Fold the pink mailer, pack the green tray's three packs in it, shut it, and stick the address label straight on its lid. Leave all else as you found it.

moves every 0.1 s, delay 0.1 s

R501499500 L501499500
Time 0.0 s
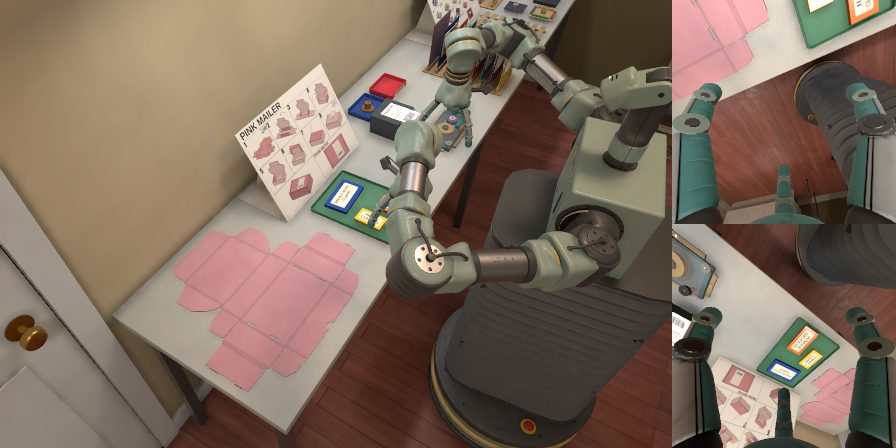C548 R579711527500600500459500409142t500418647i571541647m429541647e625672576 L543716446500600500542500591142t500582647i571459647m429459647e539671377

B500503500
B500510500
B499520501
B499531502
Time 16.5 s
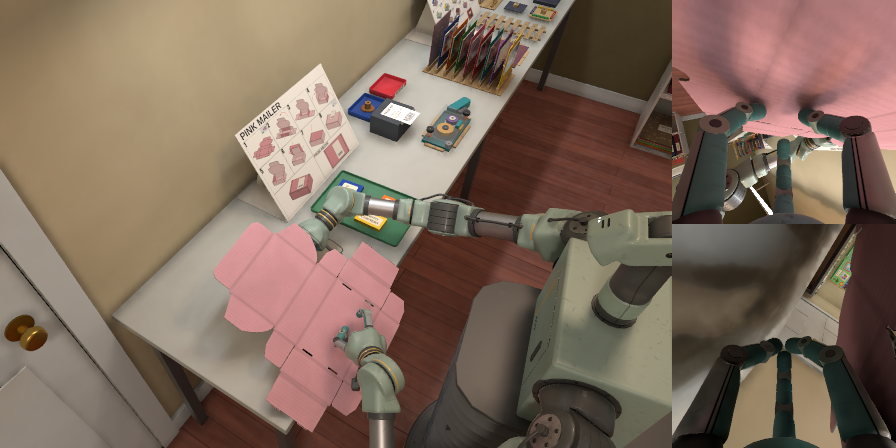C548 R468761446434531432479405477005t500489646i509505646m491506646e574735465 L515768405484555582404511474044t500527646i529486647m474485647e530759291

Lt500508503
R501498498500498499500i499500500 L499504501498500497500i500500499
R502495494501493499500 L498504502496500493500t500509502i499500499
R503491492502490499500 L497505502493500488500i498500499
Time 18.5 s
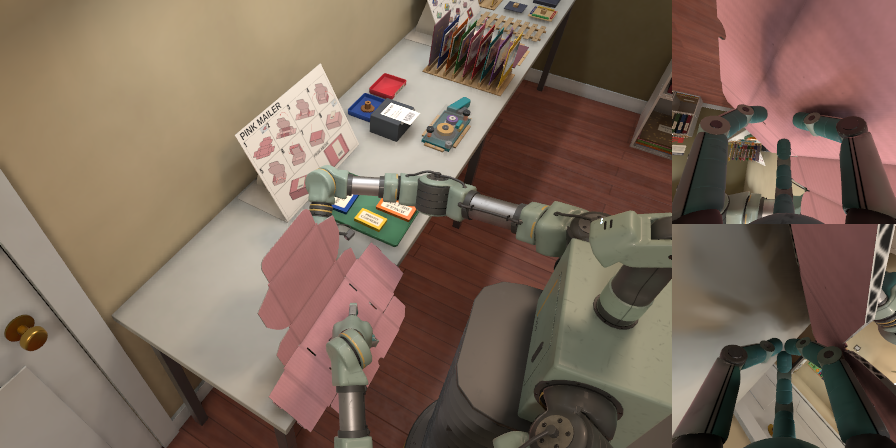C548 R489754432491563423493422438004t500489646i508505646m491506646e563714466 L513767405508573568414540468038t500520643i526485647m474485647e518748300

R519506487517486500500i504501501 Lt500542506
R518508487518487501500
R517510488518488502500i503502501 Lt500542506
R516513488517490502500i505503502 Lt500542505
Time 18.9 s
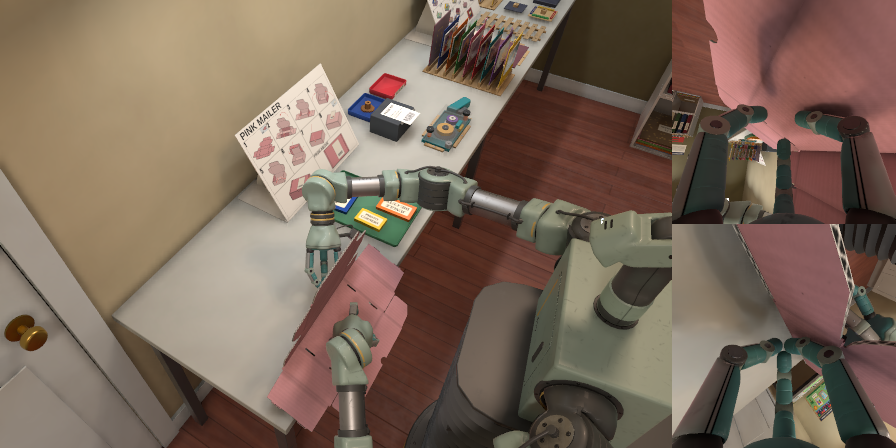C548 R495756429503576435504435424004t500489646i508504646m491506646e564710467 L514767405509573568414540468040t500523644i526485647m474485647e518748301

R516515489514492502500i507504503
R515515490510494501500i508505504 Lt500542505
R512513492506496501500i511506505 Lt500543505
R507508495503499500500t500501500i511506505 Lt500540504
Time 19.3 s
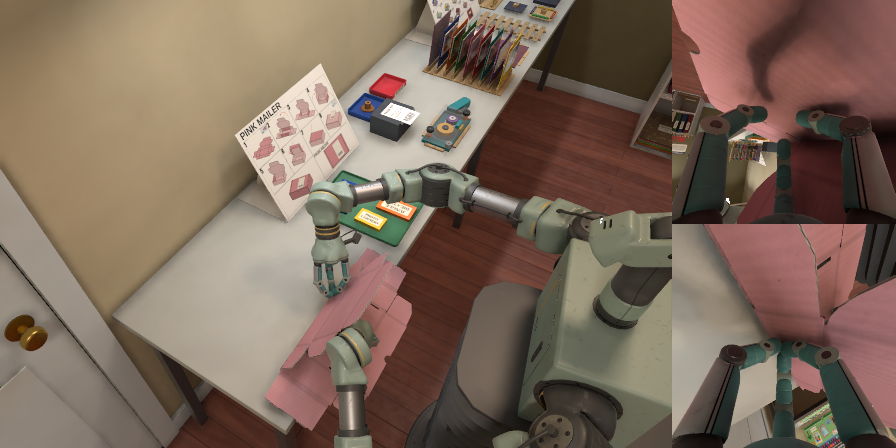C548 R500760426508588453516452414002t500489646i504502644m490506646e564709469 L514768406510573567414540468040t500524643i526485647m474485647e518748301

R501501498500501500500i511507505
R495495502496503499500i512507505 Lt500537504
R487488507492506499500i513507505 Lt500536504
R481485511489510499500
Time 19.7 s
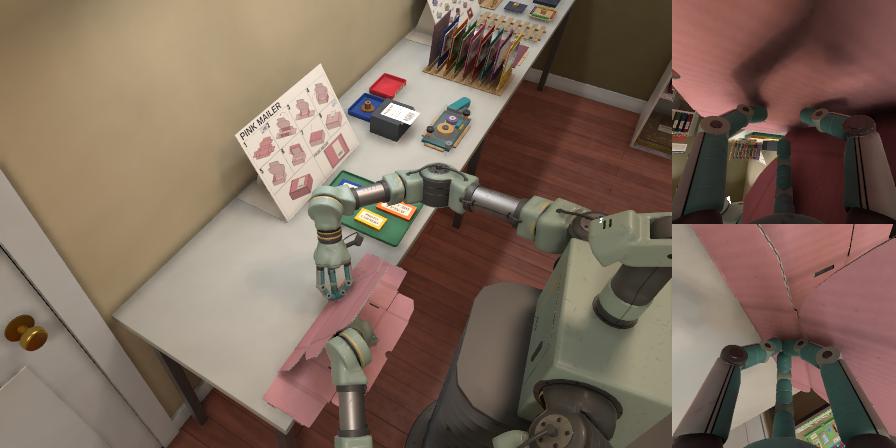C548 R502761425509589455516454413004t500489647i506504646m490506646e565709469 L514767406509572568414540469044t500529645i526485647m474485647e518748301

R478486513487515499500 Lt500535504
R477490515486517500500 Lt500534504
R478494516486518501500i501501500
R478496516486518502500i499500500 Lt500533505
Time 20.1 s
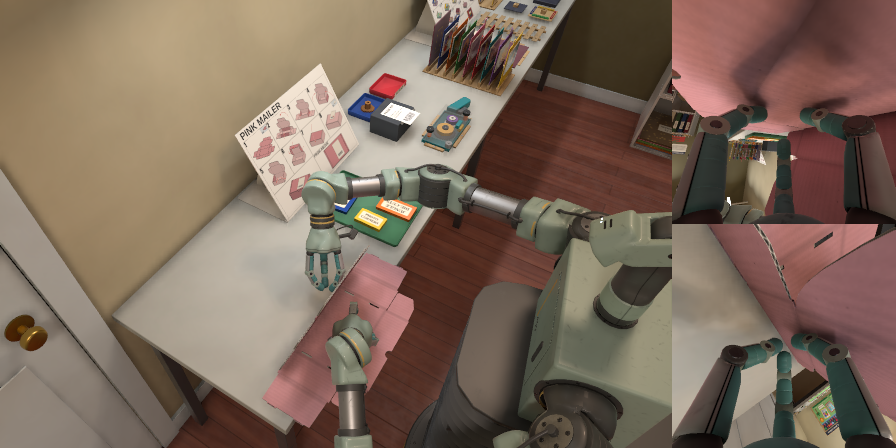C548 R494756429502581441502441419011t500489647i516509649m490506646e563709467 L514767406509573568414540469044t500529645i526485647m474485647e518748301

R479497516486518501500i497499499
R480498516487518502500i496498499 Lt500532505
R483498518490519502500i496498498
R486499519492521502500i496498498 Lt500531504
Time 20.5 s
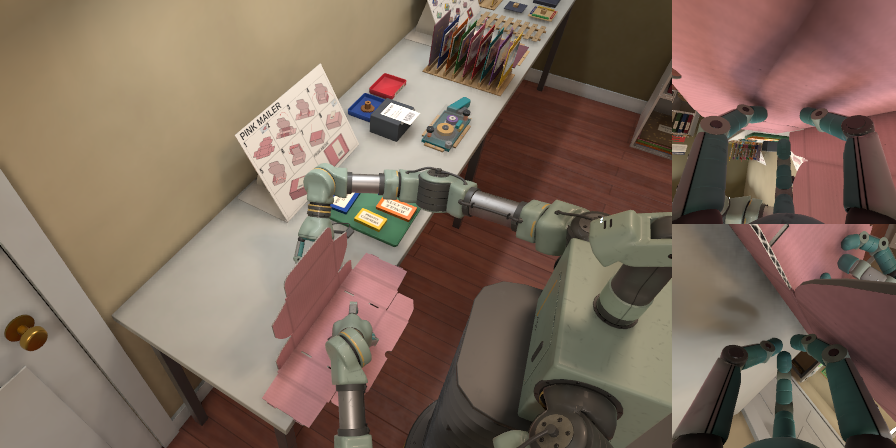C548 R486755435486569429487428432009t500489647i514508649m490506646e564713467 L513767406509573568414540469044t500529645i526485647m474485647e518748301

R488497520494522502500i496498498e519520512 Lt500531504
R491498518495519502500i497498499 Lt500530505
R495498512497512502500
Lt500529504
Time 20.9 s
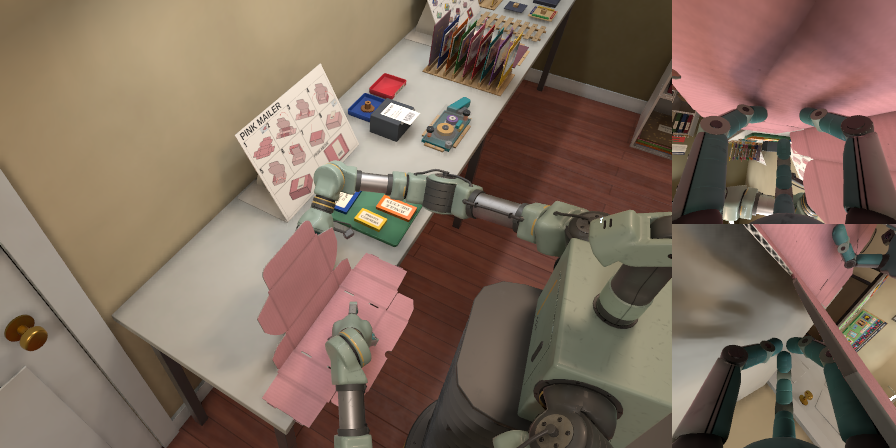C548 R481754442466562430472422444006t500489647i510506647m490506646e570719471 L513767406509573568414540469044t500529645i526485647m474485647e518748301

hold
Lt500529504
R500500499
Lt500529505
hold
R500501499 Lt500528505
R499502499
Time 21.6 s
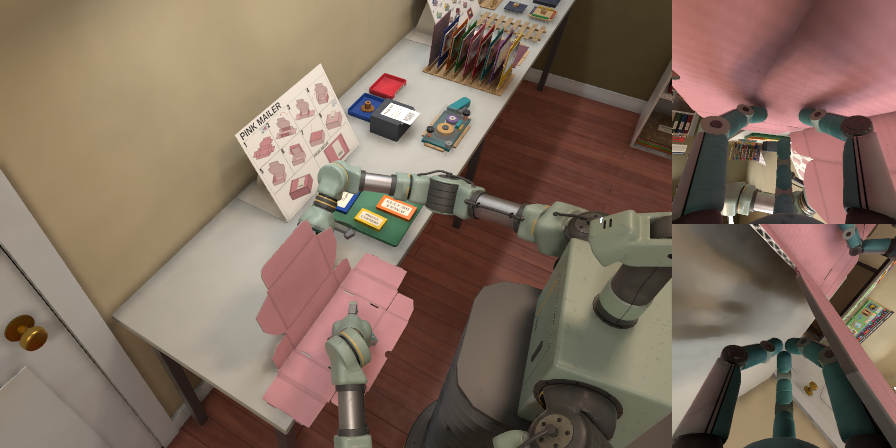C548 R480754443462561431471421446005t500489647i509505646m490506646e571721472 L513768406509573568414540469043t500528645i526485647m474485647e518748301

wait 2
Lt500527505
hold
R501499501t500498500i502501500m499501500
R508498514501500499500t500490500i509505500m491505500
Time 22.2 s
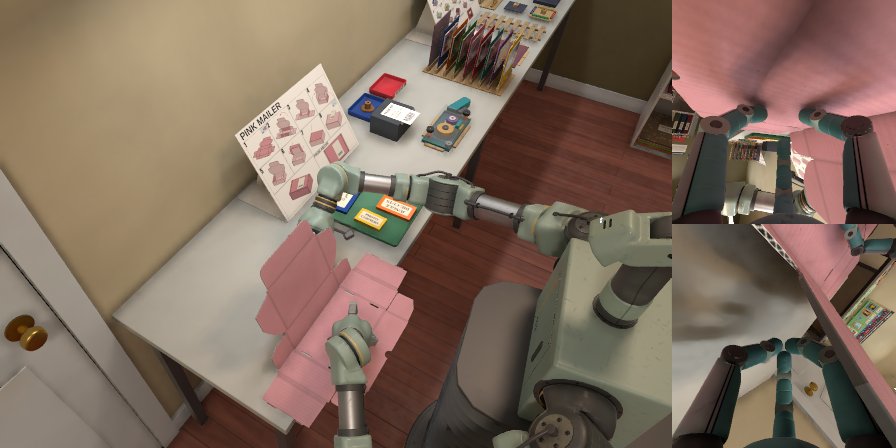C548 R480754443462561431471421446005t500489647i509505646m490506646e571721471 L513768406509573568414540469043t500528645i526485647m474485647e518748301

R518498532502500499500t500488500i511506500m490506500
R527497548503500498500 Lt500527505
R531497552503500498500
R532495546505499498500i503502500 Lt500526505
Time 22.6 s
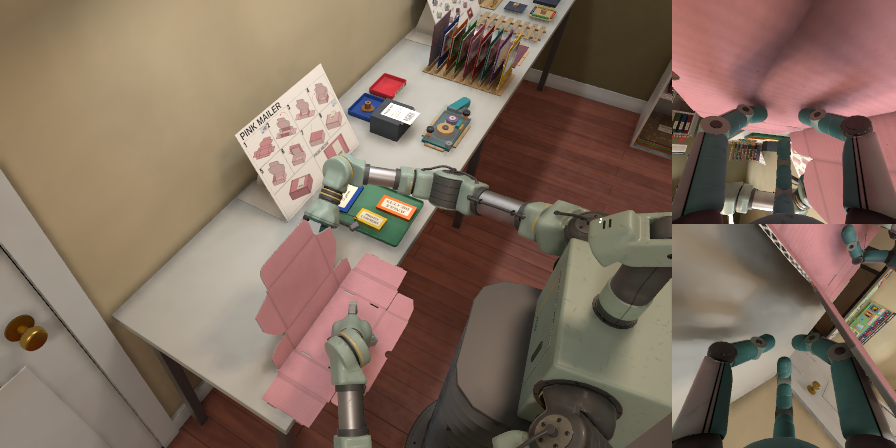C548 R485754452463563432470423444026t500478647i518510646m482511646e575719476 L513768406509573568414540469043t500527645i526485647m474485647e518748301

R534496536506497497500
R538496520509494496500 L499507500
R542495506511492495500 L499503500
R545494491513489495500 L499496499499499498500
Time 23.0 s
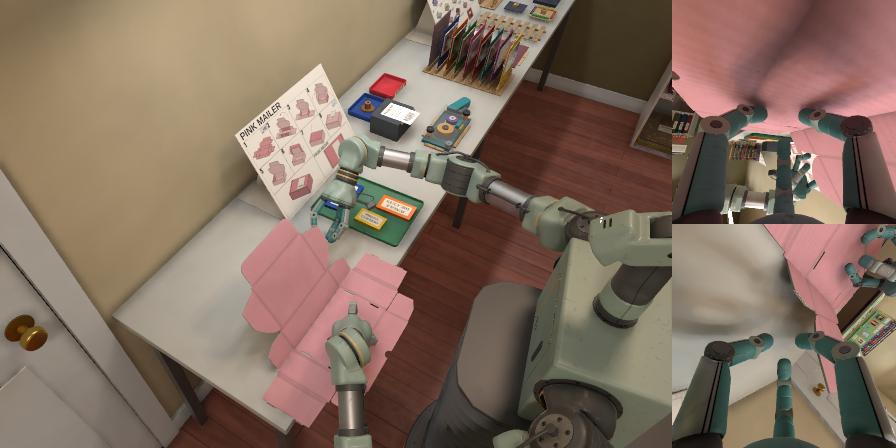C548 R496753466466568435469427439030t500477647i520512646m481512646e584715484 L513768406509573568414540469043t500527645i526485647m474485647e518748301

R547494481515488494500 L501489497500497496500
R543494475515486494500i499500500 L504485493500494494500t500519502
R536495473515486495500 L508484489500491492500t500511501
R524496472514484497500 L511486486500488490500t500500499
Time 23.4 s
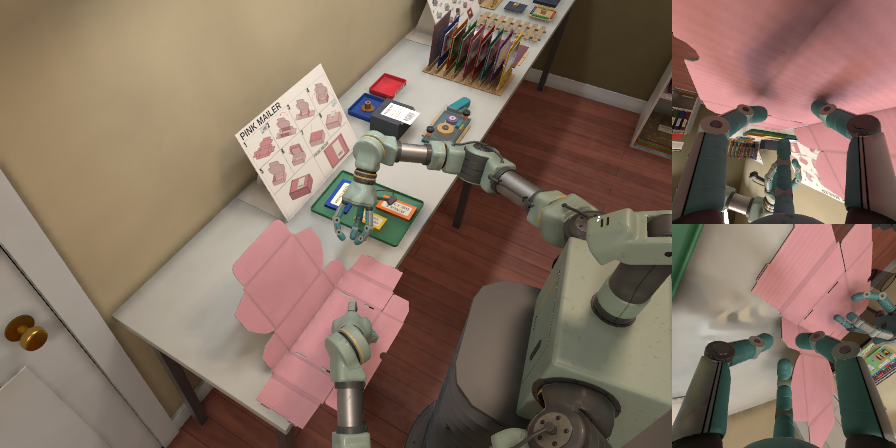C548 R514752462481582446475442422030t500477647i520512646m481512646e596711491 L513764406509573568416543465056t500547650i526485647m474485647e517747301

R514499472513483499500 L514491485500485488500t500484498
R504500472513482500500 L515496484500484487500t500481498
R497501472512482500500 L514499484500483486500t500485498
R493501472512482500500 L514499483500483486500
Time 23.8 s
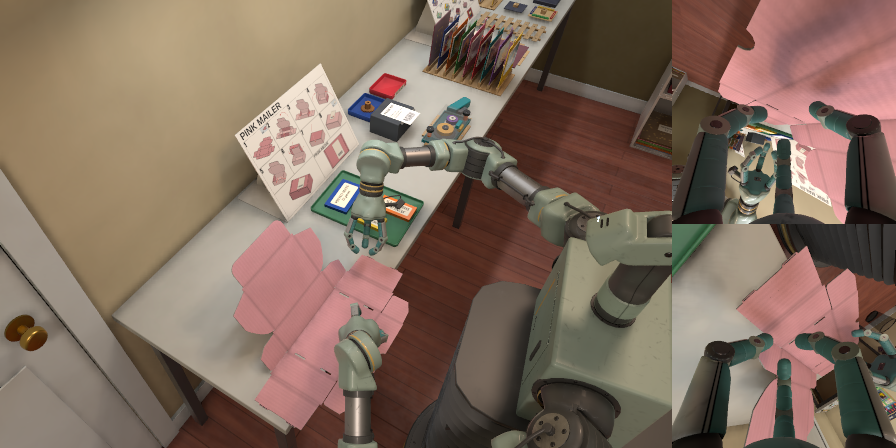C548 R521752454491590456488456411030t500477647i520512646m481512646e594707491 L517761402508572569428552454052t500541649i526485647m474485647e519749297

R493502473512482501500 L514500483500483486500
R494502473512482501500 L514499483500483487500
R494502473512482501500 L514500483500483487500
R493502473512482501500 L514500482500483487500
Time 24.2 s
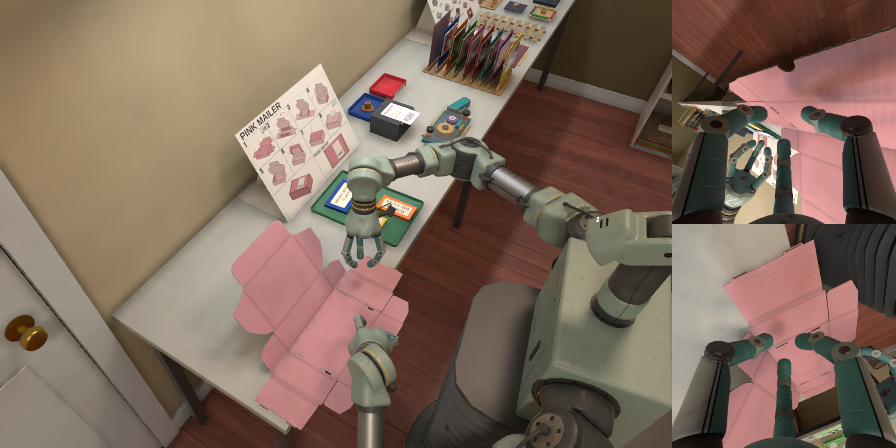C548 R518753444500596472512472405030t500477647i520512646m481512646e584704486 L522761395505571570453564439045t500531647i526485647m474485647e525754293

R493503474511481502500 L514501482500483487500
R493504475510481502500 L513501482500483487500
R492505477510481503500 L513500483500484487500
R491506480509481504500 L512500484499486488500
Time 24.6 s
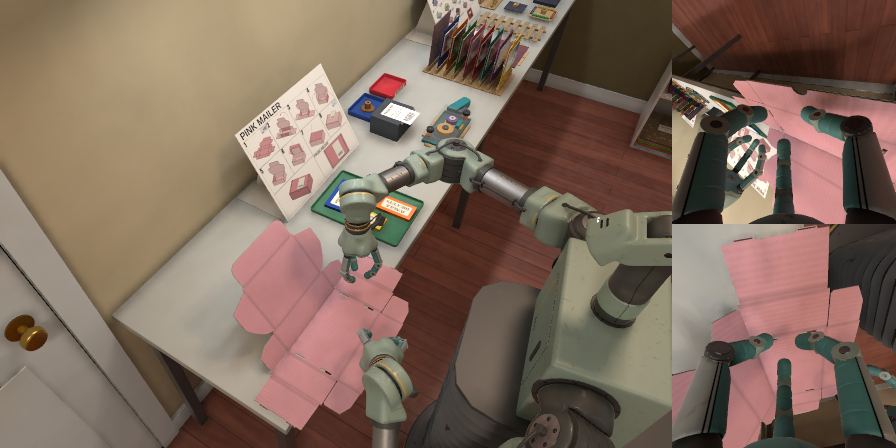C548 R516755435503599486535486408030t500477647i520512646m481512646e574700480 L527761388501570571478570432045t500531647i526485647m474485647e531759289

R490507483508481505500 L510500487499488490500
R489509485507481506500 L507500491500491493500
R488510486506481506500 L505500494500494496500
R488509486506480506500 L503500497500497498500
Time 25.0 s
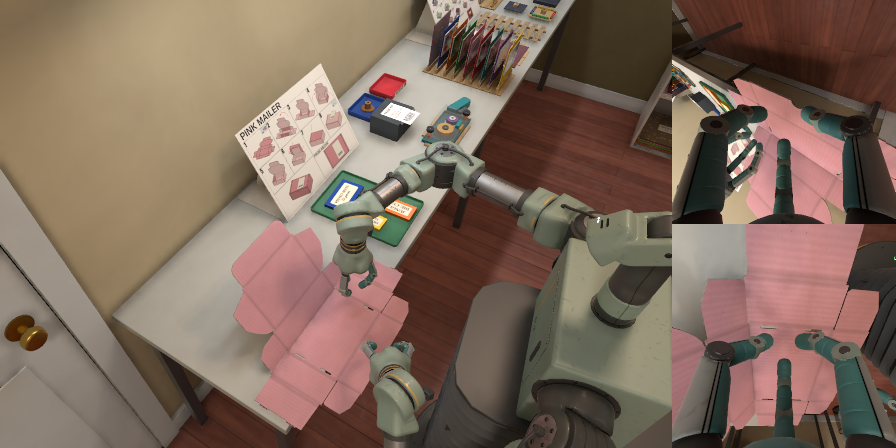C548 R512758428500600497557498418030t500477647i520512646m481512646e567698474 L530762383499571571499571429045t500531647i526485647m474485647e535761286

R489509486506480506500
R489509486506480506500
R489510487506481506500
R491511488505483505500
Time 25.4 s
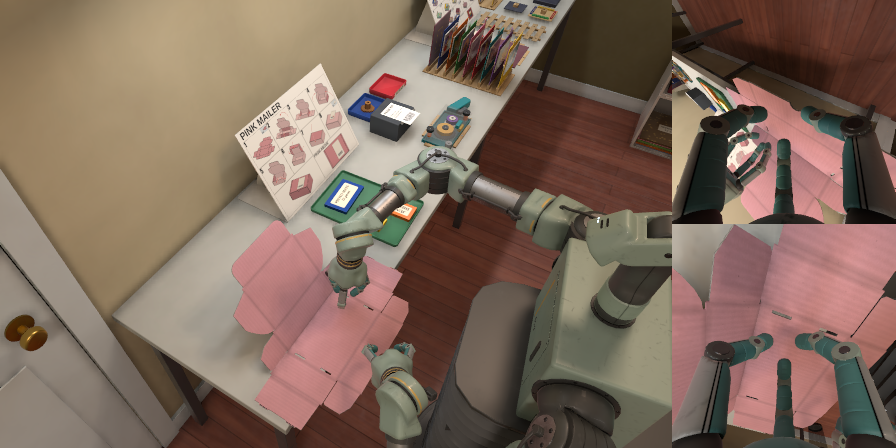C548 R507761424494600503574507433030t500477647i520512646m481512646e563698469 L531762383498571571502571429045t500531647i526485647m474485647e536762285

R493512490504486505500
R496514493503491503500
R498516497502495502500
R499517499
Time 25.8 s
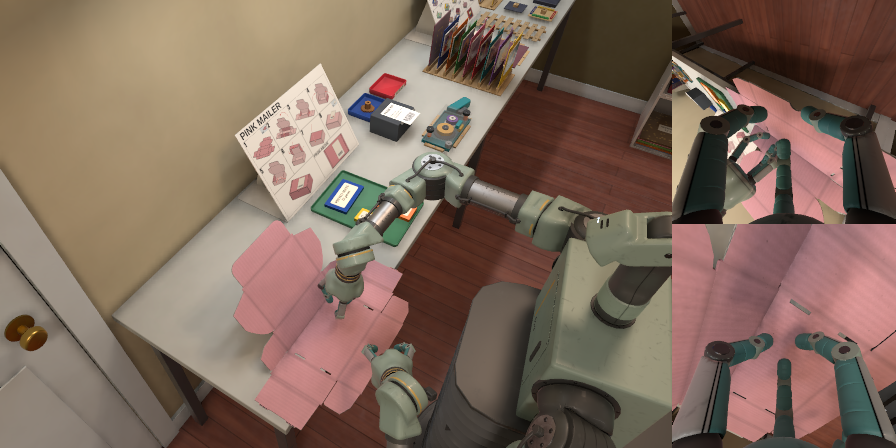C548 R503766420486599508586516451030t500477647i520512646m481512646e560700466 L531762383498571571502571429045t500531647i526485647m474485647e536762285

R500518499
R501515500i500500501m499500501
R501515501500500500500
Rm498502502
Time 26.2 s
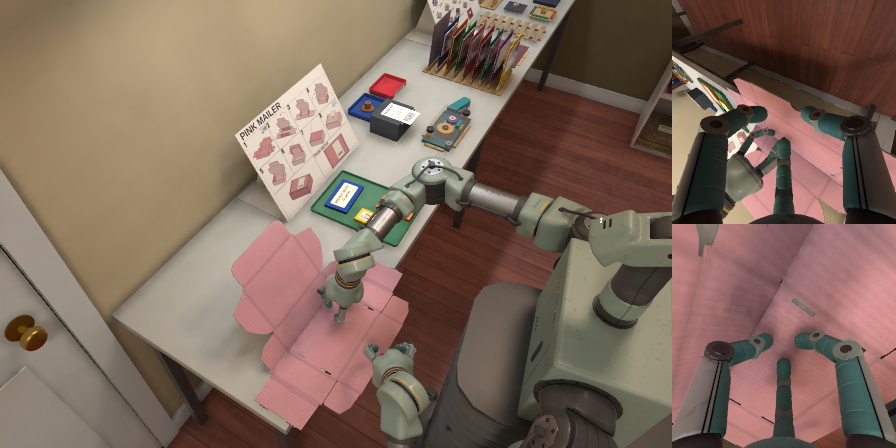C548 R503770419485598508586517453028t500477647i521510645m482510645e560702465 L531762382498571571502571429045t500531647i526485647m474485647e536762285

Ri499503503
Rm497503503
Rm497504503
Ri499504504m497504504
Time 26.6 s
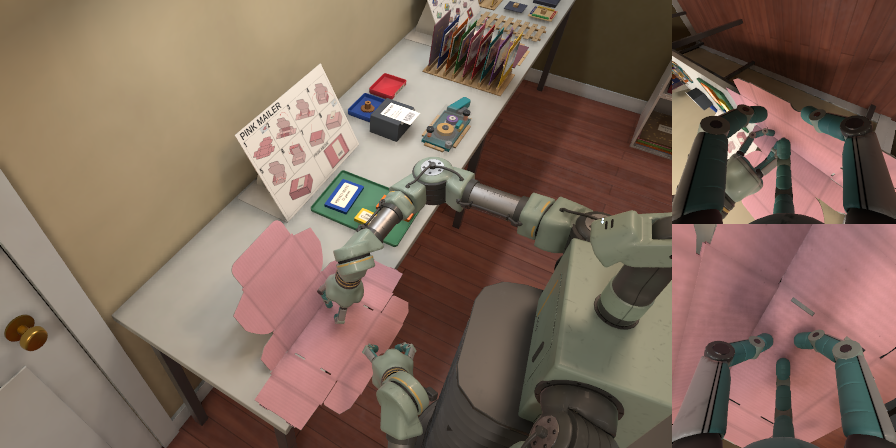C548 R503770419485599508587517453028t500477647i521510645m481510645e560702465 L531762383498571571502571429045t500531647i526485647m474485647e536762285

Rm496504504
Ri499504504m496505504
Ri499504504
Ri499505504m495505504 L499500501
Rm495505504
L499500501
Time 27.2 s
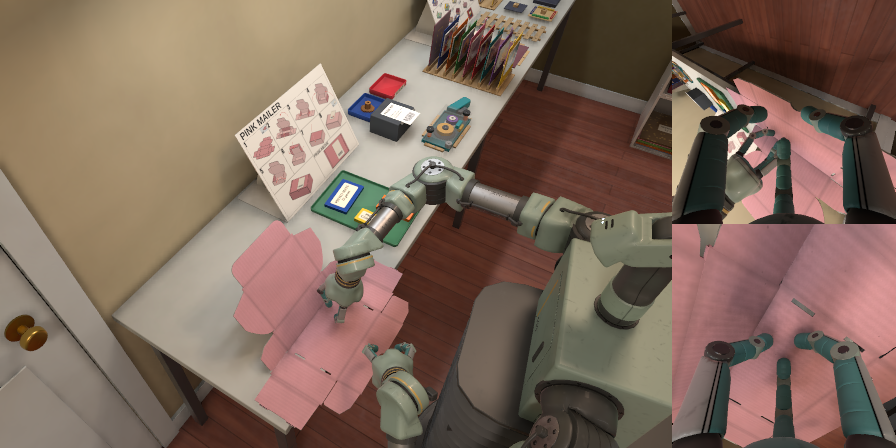C548 R503769419485599508587517453028t500477647i520511646m481510646e560702465 L531762383498571571502571429045t500531647i526485647m474485647e536762285

Rm495505503
Ri500505503m494506503
hold
L498502500500501500500
Ri500505503 L494512496500502500500
Rm494506503 L488521494500504500500
Ri501505503 L484523495500504500500
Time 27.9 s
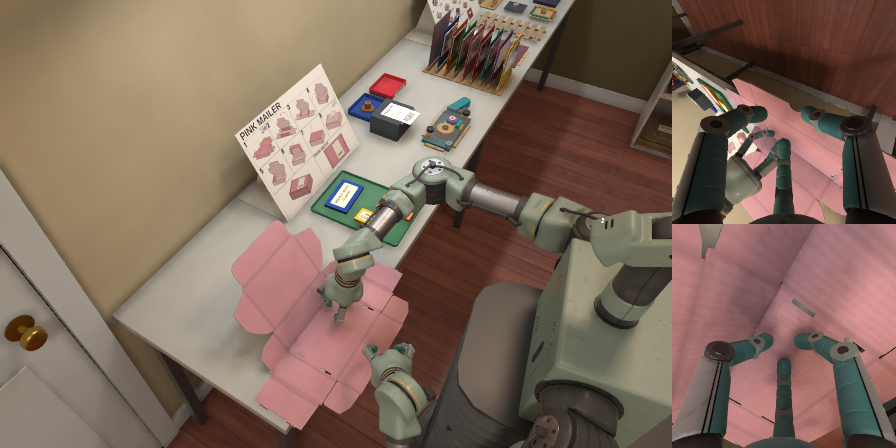C548 R503769419485599508587517453029t500477647i519511646m481511646e560702465 L530763383499571571501571429045t500531647i526485647m474485647e537762284

Rm493506503 L482517499500503500500
L482504504500502500500
L484491508
Ri501506503m493506504 L487478508
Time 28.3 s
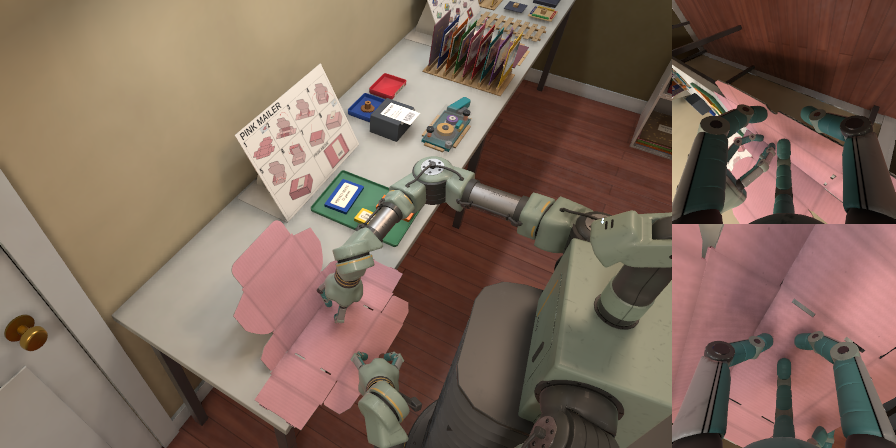C548 R503769419485599508587517453029t500477647i519511646m481511646e560702465 L525770381502571571498571429045t500531647i526485647m474485647e539763282

L488471507t500498499
Ri502506504m493507504 L486467509
L482469513t500494499
Rm492508504 L476474516t500493499
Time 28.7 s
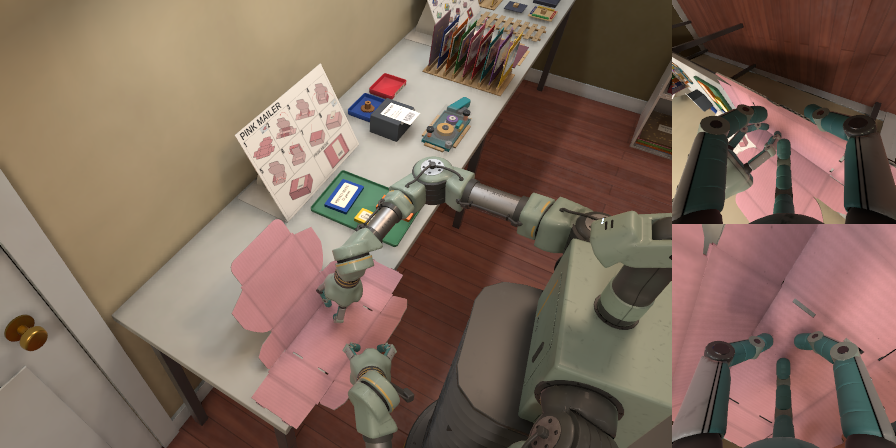C548 R503769419485599508587517453028t500477647i519511646m481510646e560702465 L520762384503571570498571429047t500534647i526485647m474485647e532759286

Ri503507504 L473481518t500492499
Rm492509504 L471490519t500492498
L472497519t500493498
L475503517t500493498
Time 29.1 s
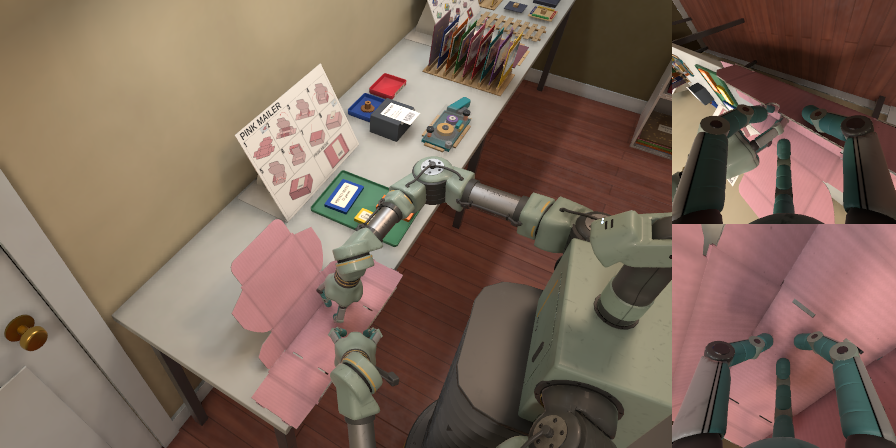C548 R503769419485599508586517453028t500477647i519511646m480510646e560702465 L512755389503571570498570429046t500532647i526485647m474485647e524754293

Ri504507504 L478506514
Rm492510504 L484507510
L490504506
Ri505507504 L498500501t500499500
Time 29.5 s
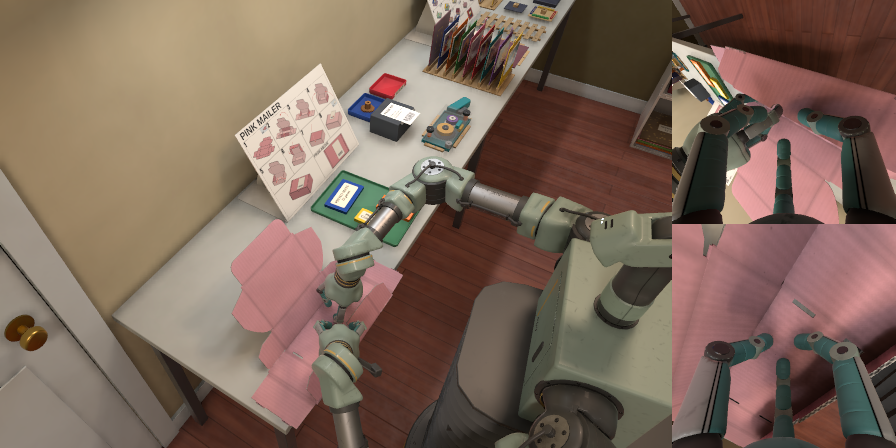C548 R503769419485599508586517453028t500477647i519511646m480510646e560702465 L504756394503571570498570429042t500526645i526485647m474485647e522752298

Rm492510504 L506496496t500501500
Ri505508504m492511504 L517493489t500502501
L527493484t500503501
Ri506508504m491511504 L533500481t500505502
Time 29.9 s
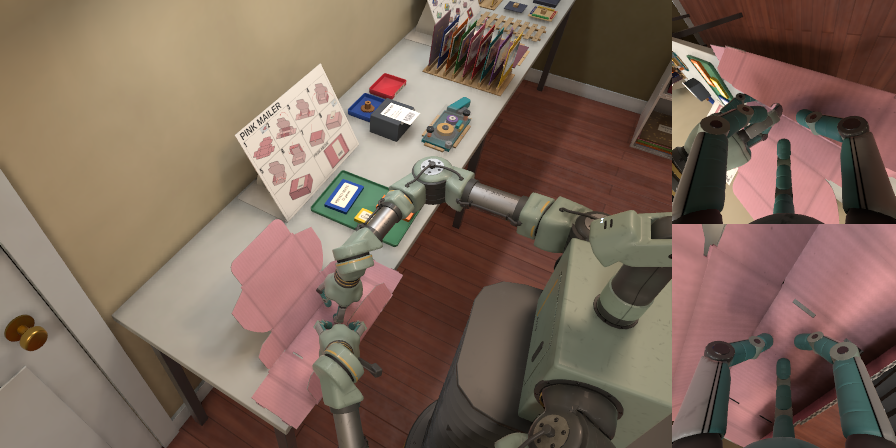C548 R503769419485599508586517453029t500477647i519511646m480510646e560702465 L505756394503571571498571429041t500525645i526485647m474485647e522753296

L533508479t500505501
L526515478500503500500
L516517477500507500500t500501500
Ri506507504 L502513473500513500500
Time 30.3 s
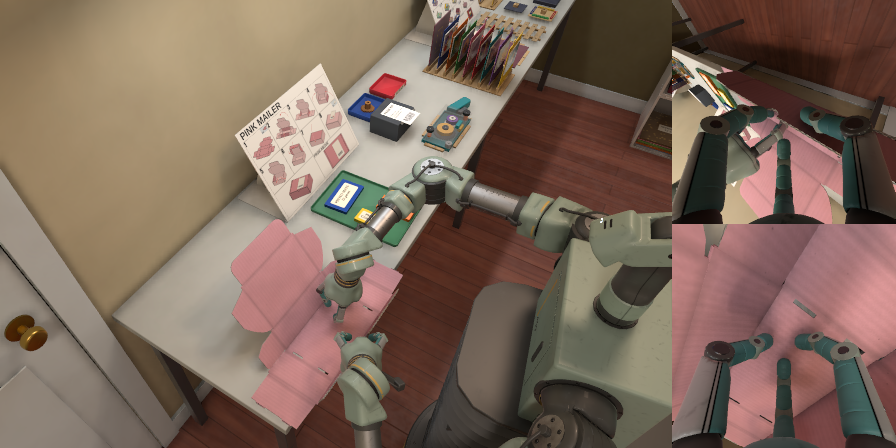C548 R502769420485598508586517453029t500477647i519512646m481511646e560702465 L517757386503571571497571429045t500530647i526485647m474485647e528756288

Ri507507504 L489508469500517499500
Rm490511504 L481503467501521499500
L479501466501522499500
L479500466501522500500
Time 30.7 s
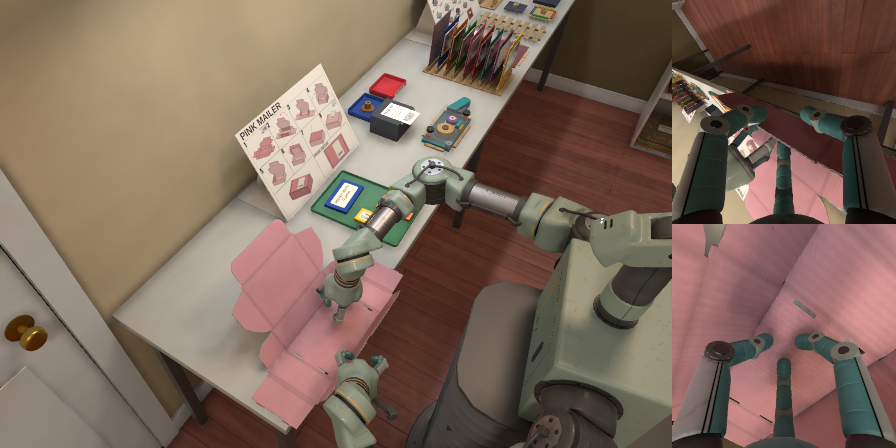C548 R502769419485598508586517453029t500477647i519512646m481511646e560702465 L515761375517571569484571431045t500530647i526485647m474485647e529753278

Ri507507504 L481500469501519500500
Rm489512504 L488500481501513500500
hold
hold
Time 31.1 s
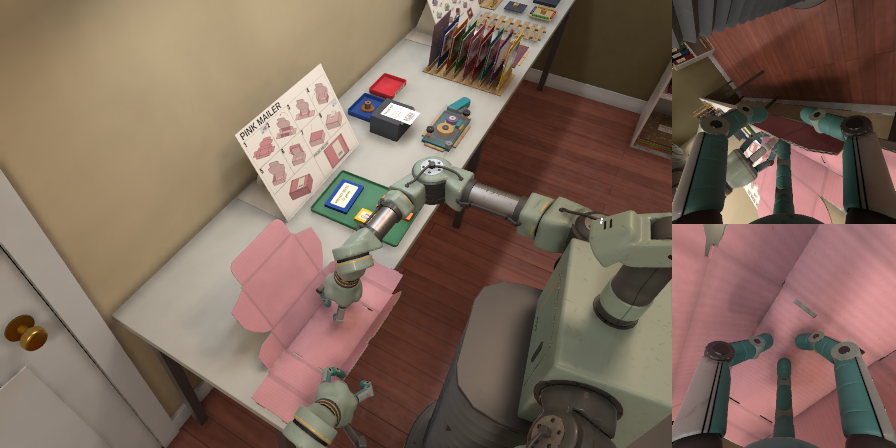C548 R502769419485598508586517453029t500477647i520512646m481511646e560702465 L509762364533569564469572438045t500530647i526485647m474485647e525745271

Ri507506504
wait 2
Ri508506505m488512505
hold
L494497501500501500500
L486494501500502500500
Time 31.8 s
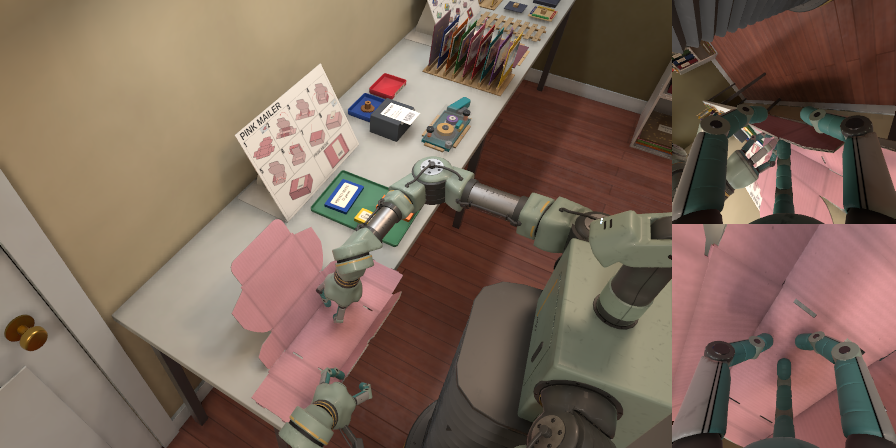C548 R502769419485598508586517453029t500477647i520512646m481511646e560702465 L509762363534569564468572439045t500530647i526485647m474485647e525744271

L478489505
Rm487512505 L473487510
Ri509506505 L473486519
L475487526
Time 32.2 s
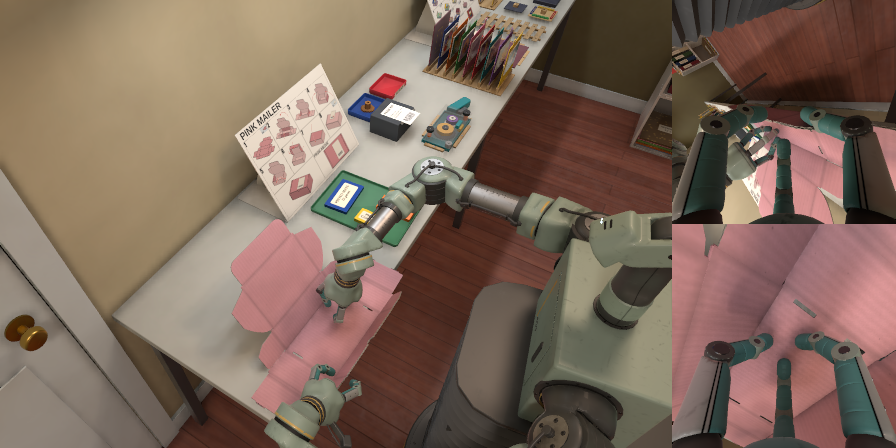C548 R502769419485598508586517453029t500477647i519512646m481511646e560702465 L502759365535569563467572440045t500530647i526485647m474485647e521741274

Rm487513505 L486488532499501500500
L499488535499502500500
L515490532500506500500
Rm486513505 L527492526500510501500
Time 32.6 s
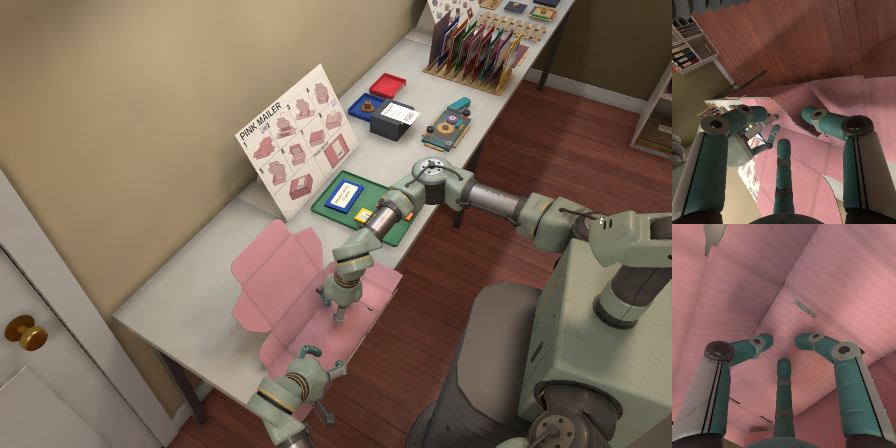C548 R502769419485598508586517453029t500477647i519512646m481511646e560702465 L496755373536569562466572439046t500532647i526485647m474485647e514738285

L535499519500513500500t500497499
Ri510505505 L537505513500515500500
L534511508500515500500t500497499
Ri510505506 L528513503500512500500
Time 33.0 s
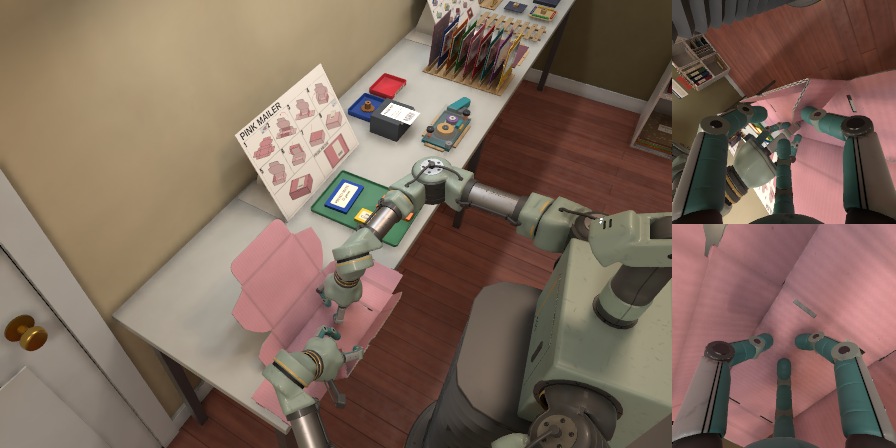C548 R502769419485598508586517453029t500477647i519512646m481511646e560702465 L508753383544570556457572445045t500530646i526485647m474485647e512738292

Rm485513505 L518510501500508500500t500499500
L509506500500504499500
Ri511506505m486513505 L501501501500501499500
L495497501500498499500t500501501
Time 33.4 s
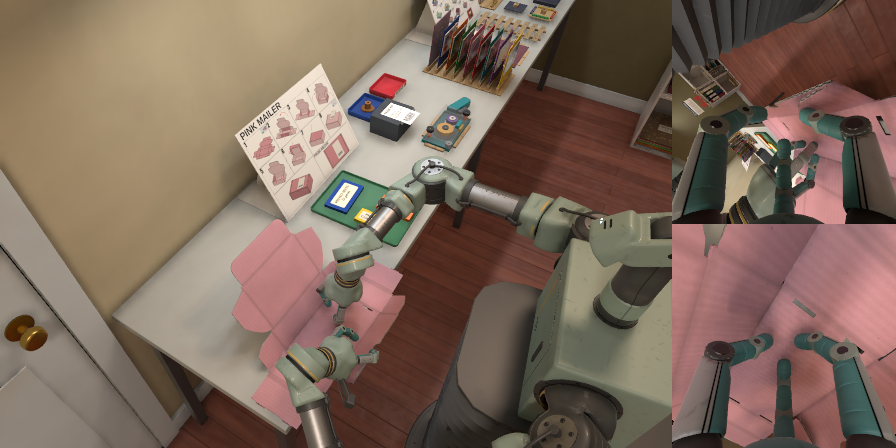C548 R503769419485599508586517453030t500477647i519511647m479512647e560702465 L515757383551570551451572450043t500528646i526485647m474485647e513740293

L485491500500493500500
L474486498500488500500t500502501
L466487493500485500500
Rm488511504 L462491489500484500500
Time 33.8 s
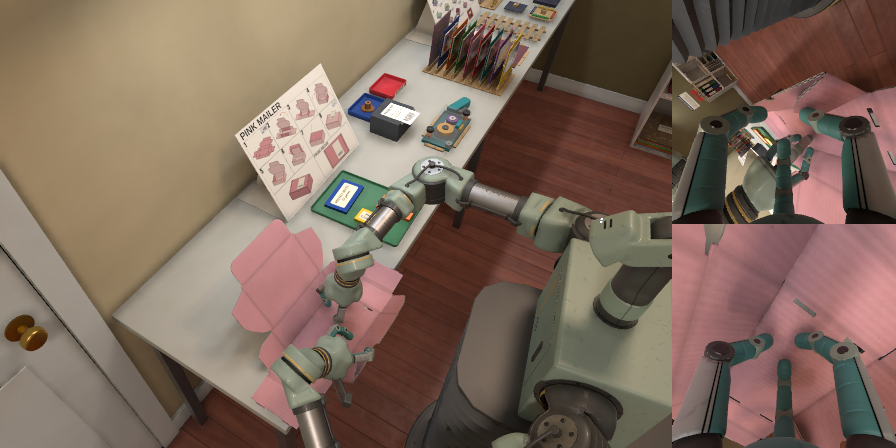C548 R502769419485599508586517453031t500477647i520511647m479513647e560702465 L512755383548570553454572448044t500529647i526485647m474485647e512739293

L462495485500485500500t500501500
L463495481499486499500
L467497481496487495500
Rm488510504 L469499482494486492500
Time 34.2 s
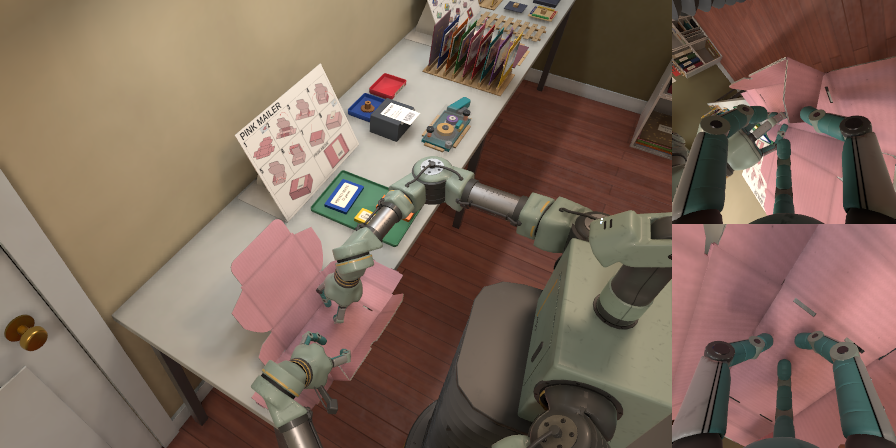C548 R503769419485599508586517453031t500477647i520511647m479513647e560702465 L499752379538569561465572440045t500530647i526485647m474485647e512736288

Ri511507504 L472503485492485490500e497495501
L472506486491484489500e497495503
Rm489510504 L472507488491484488500e495493505
L472507490491483488500
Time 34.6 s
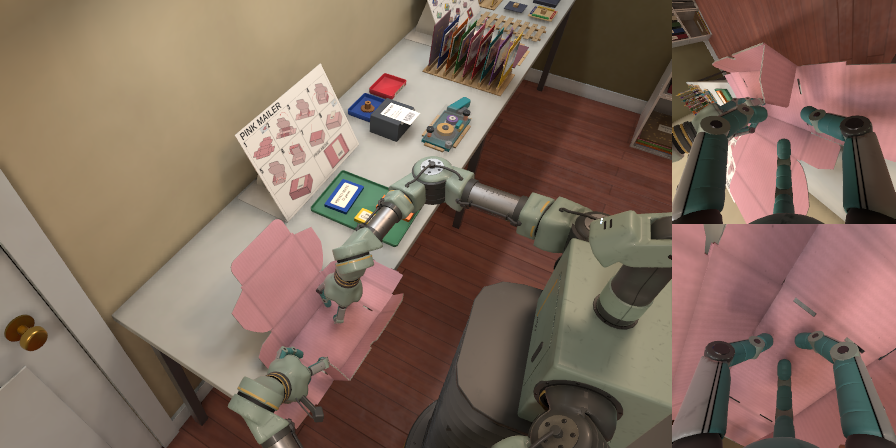C548 R502769419485599508586517453031t500477647i520511647m479513647e560702465 L486753372533571562486569429045t500530647i526485647m474485647e511734287

Rm489509505 L471507495491483488500
Ri510507504 L471508502491483489500
L470508509491484488500
L470509513491484488500
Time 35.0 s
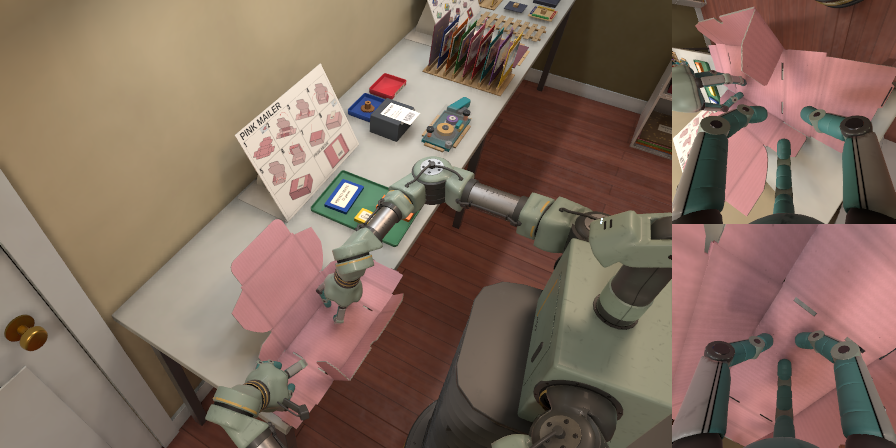C548 R502769419485599508586517453031t500477647i521511647m480512647e560702465 L475756369531573561513561421045t500530647i526485647m474485647e509730290

L471510517490484488500
Ri509507504m488509505 L474512520490483489500
L483513525491485490500
Rm488508504 L492513528493487492500
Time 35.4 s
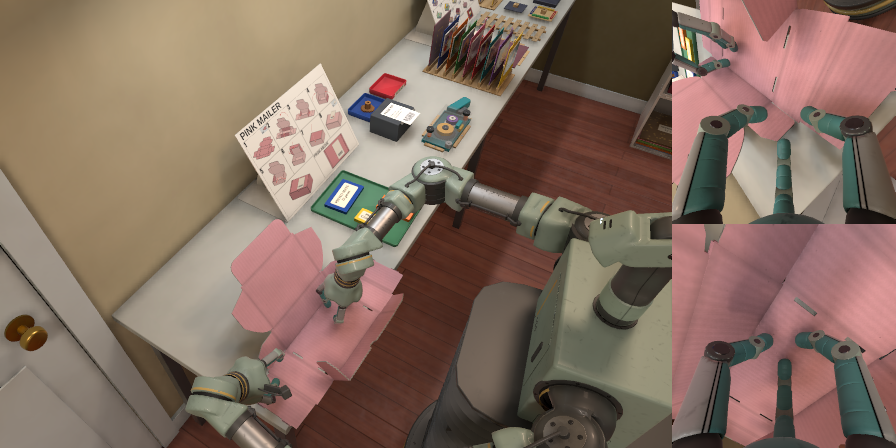C548 R502769419485599508587517453031t500477647i521511647m480512647e560702465 L465759374531575559535549420045t500530647i526485647m474485647e504725302

Ri508508504 L502510528496491495500
L510506525
L515498513
L519491500500500500500
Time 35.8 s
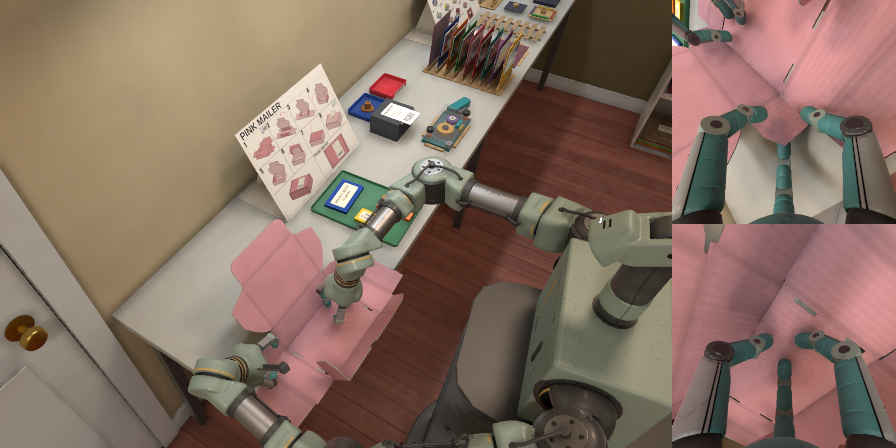C548 R502769419485599507587517453031t500477647i521511646m480512647e560702465 L463764384529576558551539423045t500530647i526485647m474485647e504725312

Rm488507505 L525486490500500501500
Ri508508504 L532486489501500501500
L535486497501500503500e511521479
L534487510502499503500m502502499e510519492
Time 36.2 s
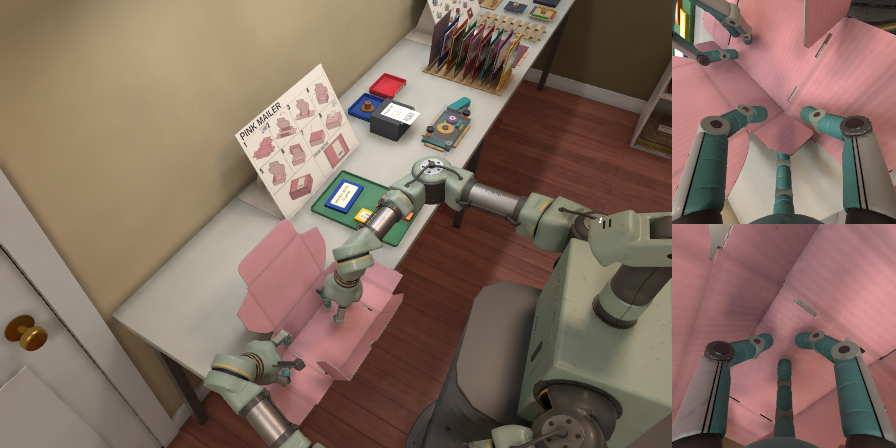C548 R502769419485599508587517453031t500477647i521511646m480512647e560702465 L472760383528577558551539423046t500530647i526485647m472484647e507730303

L526490524502498504500m503502499e506514508
Rm488507505 L516493535502497503500e503508520
L506499540501496502500m504500499e501505530
Ri507509504 L500506542500495501500m505500499
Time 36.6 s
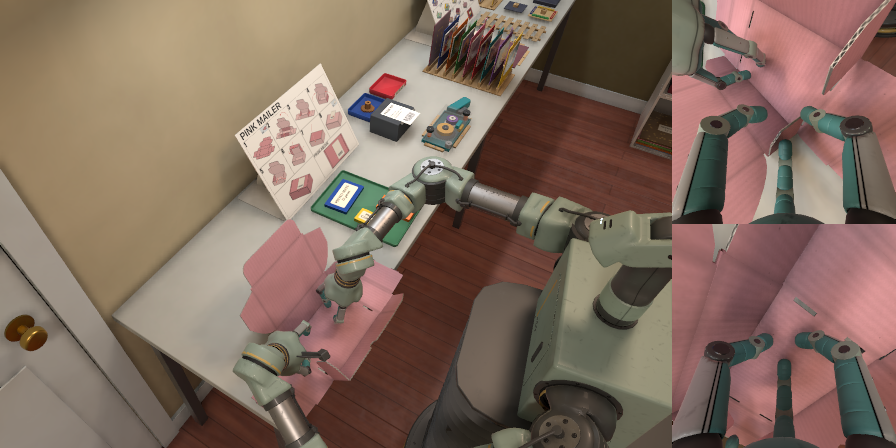C548 R502769419485599508587517453031t500477647i521511646m480512647e560702465 L482756389523577560551543425045t500530647i526485647m472486647e510736303

L496512536500495500500m504499499
L495516529500496500500
Rm489506505 L496513518500497500500
L497508510m499499500
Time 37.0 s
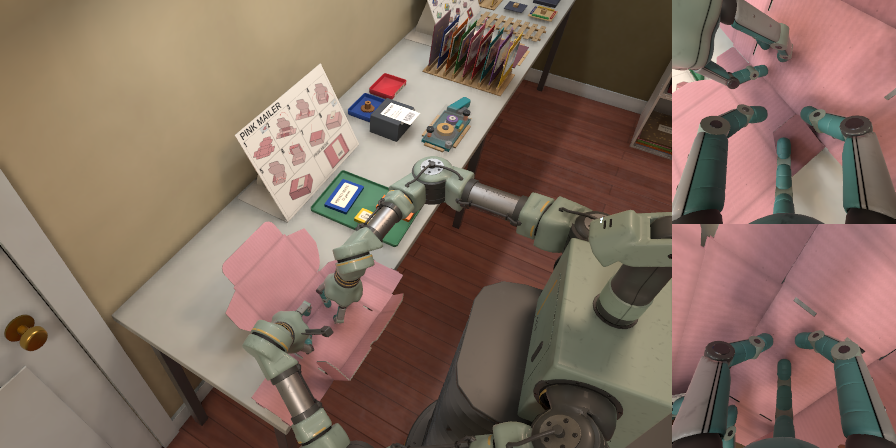C548 R502769419484599507587517453031t500477647i521511646m480512647e560702465 L481759401520577561554544428043t500530647i526485647m476486646e510738314

L499502502m499499501
L501498498m498498501
Ri506509505 L503492489500502500500m498498501
L505486479500504500500m497499501
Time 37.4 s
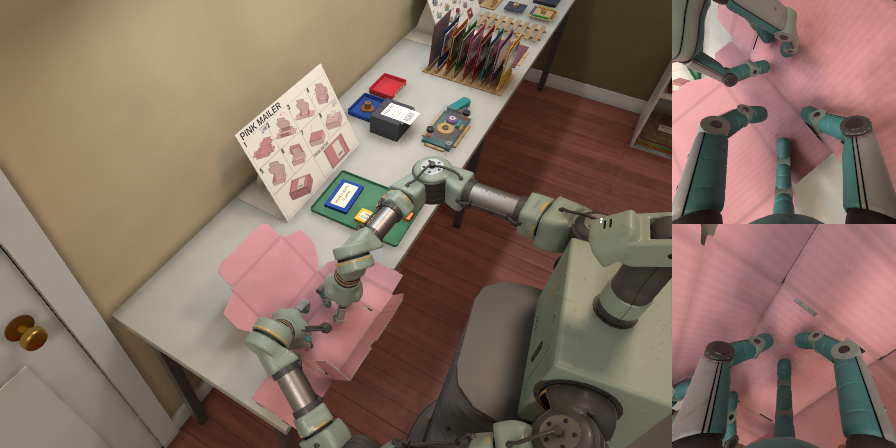C548 R502769419484599507587517453031t500477647i521511646m480512647e560702465 L480762404518577562556544429043t500530647i526485647m477485646e511738316

Ri506510504 L505484469500505500500m497499501
Ri507510504m489506504 L504487462500505499500
L497493458501505500500m499500500
L488498456502505502500m500501500
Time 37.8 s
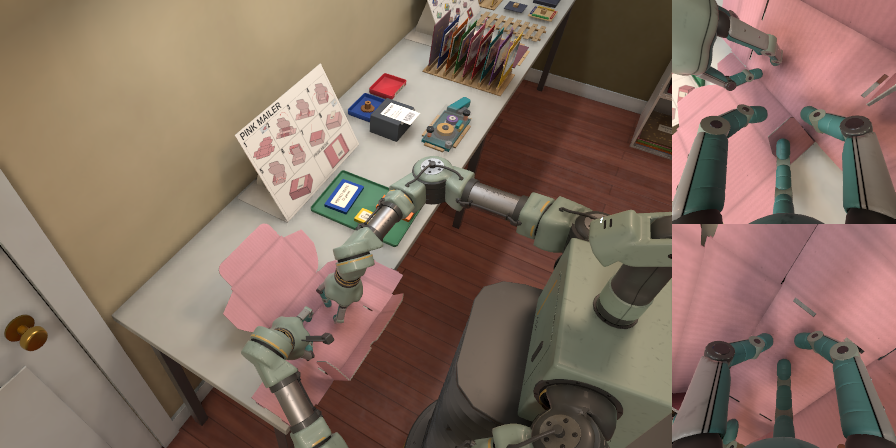C548 R503769419484599507587517453030t500477647i520511647m479512647e560702465 L482757397521577561552544427045t500530647i526485647m474484647e510737307

Rm490505504 L477499455504504506500
L467499455506502510500
Ri507511504 L471498466505501510500
L483499482
